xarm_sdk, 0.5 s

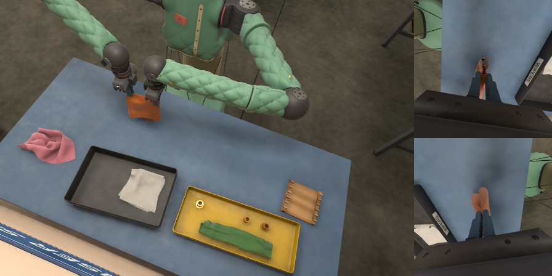R 617 -79 174, 0 7 -100, -100 -8 -1, 4. L 612 39 174, 0 -7 -100, 100 6 -1, 12. Base. Camera 1150 373 1089, -45 -8 -89, -35 93 9
right.set_servo_cartesian([616.7, -78.6, 174.2, -179.7, 3.9, -85.2])
right.set_gripper_position(30)
left.set_servo_cartesian([612.5, 39.0, 174.3, -179.7, 4.3, 93.2])
left.set_gripper_position(91)
base.move(0.0, 0.0, 0.0)

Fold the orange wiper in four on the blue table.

right.set_servo_cartesian([616.6, -78.7, 174.1, -179.6, 3.9, -85.2])
right.set_gripper_position(0)
left.set_servo_cartesian([612.5, 39.1, 174.2, -179.7, 4.3, 93.2])
left.set_gripper_position(48)
